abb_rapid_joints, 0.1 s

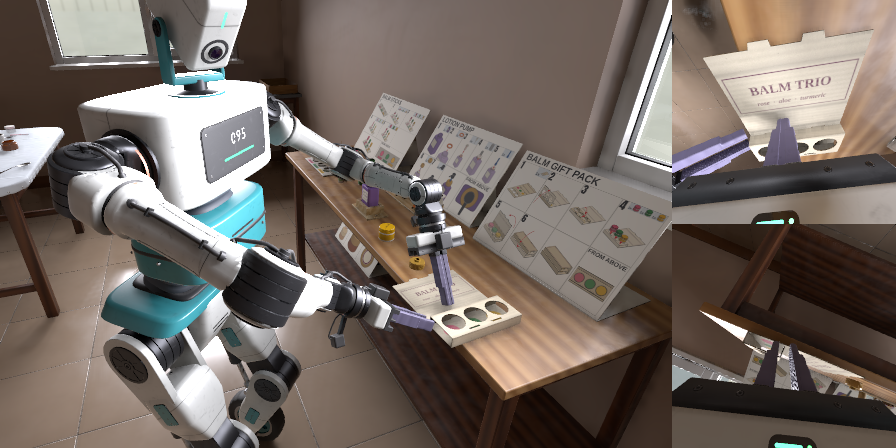R joints 76 9 -127 96 -10 -54 -82, 514 95 16, 72 50 -48, -66 71 -26, 19. L joints 39 43 -47 94 61 -65 169, 554 186 23, 35 -36 -87, 72 70 0, 0. Torso joints 342. Base. Camera 572 -641 628, -30 83 -46, 94 34 1
T_ROB_R: MoveAbsJ [76.1,9.1,-126.8,96.4,-10.3,-54.1,-81.8], vmax, fine, tool0;
T_ROB_R: g_MoveTo 19.3;
T_ROB_L: MoveAbsJ [39.5,42.8,-47.2,94.2,61.1,-65.4,169.1], vmax, fine, tool0;
T_ROB_L: g_MoveTo 0.0;
Set_torso [341.5];
Set_base [0.0,0.0,0.0];

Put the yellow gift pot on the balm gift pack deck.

T_ROB_R: MoveAbsJ [75.4,12.0,-127.6,101.2,-12.9,-56.9,-82.0], vmax, fine, tool0;
T_ROB_L: MoveAbsJ [42.5,44.0,-45.7,97.5,63.0,-70.4,171.0], vmax, fine, tool0;
Set_base [0.2,0.0,0.0];
